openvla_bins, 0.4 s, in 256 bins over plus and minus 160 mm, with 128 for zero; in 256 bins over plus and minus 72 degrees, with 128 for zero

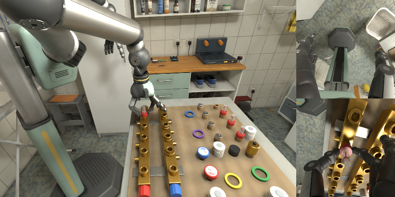R -19 58 646, 5 85 52, 94 -22 27, 23, tips 0 -21 144, 23 77 145, 0 20 146, -23 89 140. L -208 -288 960, 4 85 52, 71 34 -61, 126, tips 0 76 145, 23 -74 147, 0 -74 147, -23 -74 147. Base. Camera 482, -4 -85 -52

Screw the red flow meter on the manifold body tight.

128 128 128 128 128 128 65 128 118 130 128 132 126 128 142 131 128 130 127 128 128 128 128 128 128 255 128 128 128 128 128 128 128 128 128 128 128 128 128 128 128
